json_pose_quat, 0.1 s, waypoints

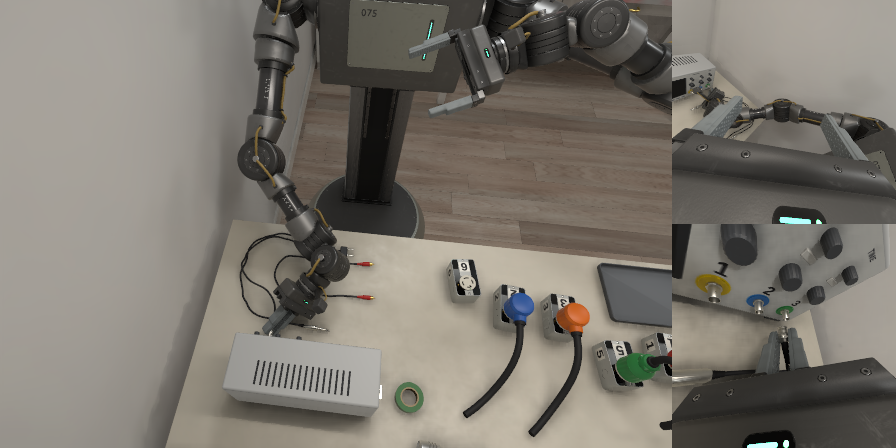R 729 -227 42, 68 -60 -42, -1 -58 82, 13. L 389 48 497, 26 -92 -29, -87 -35 35, 110. Base. Camera 993 -61 963, -53 -4 -85, -10 100 1
{"right": {"position": [0.729, -0.227, 0.042], "rotation": [0.428, 0.827, 0.164, 0.326], "gripper": 0.013}, "left": {"position": [0.389, 0.048, 0.497], "rotation": [0.442, 0.719, -0.359, 0.399], "gripper": 0.110}, "base": [0.000, 0.000, 0.000]}

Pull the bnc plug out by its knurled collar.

{"right": {"position": [0.738, -0.238, 0.042], "rotation": [0.425, 0.828, 0.162, 0.328], "gripper": 0.000}}
